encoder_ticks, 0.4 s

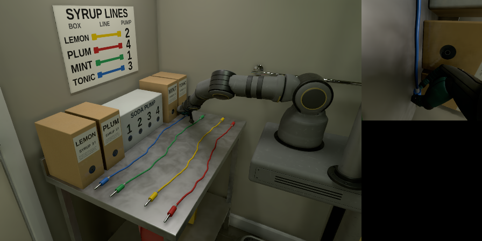R joints -11 86 -53 70 -9 -6 16, 612 -302 11, -1 -74 -67, 100 -2 0, 5, tips 13 25 104, 14 49 105, 5 37 55. Torso joints 590. Base. Camera 105 769 539, 41 -81 -43, -89 -45 0
1925,3031,1450,2848,1941,1980,2229,5,13,25,104,14,49,105,5,37,55,590,0,0,2048

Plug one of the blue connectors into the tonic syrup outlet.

1923,2973,1466,2908,1886,1941,2191,0,14,33,102,15,42,103,5,37,53,590,0,0,2048
